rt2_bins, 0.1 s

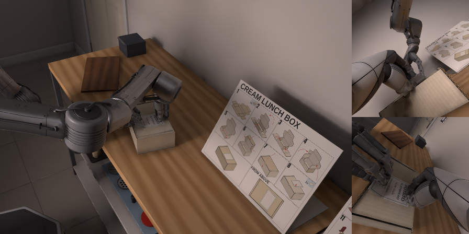R 726 -63 89, 1 1 -100, 19 98 1, 0, tips 18 45 132, 24 59 134, 6 61 134, -11 64 131. L 634 -55 97, 87 5 -48, -48 5 -87, 11, tips 16 -37 134, 25 -64 136, 7 -65 135, -11 -65 131. Base. Camera 418 -1110 920, 26 75 -60, 94 -33 0

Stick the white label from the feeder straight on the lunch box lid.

0 128 128 128 128 128 128 248 128 127 128 128 128 128 128 128 128 128 128 128 128 128 128 128 128 128 245 128 127 128 128 129 128 128 128 128 128 129 128 128 128 128
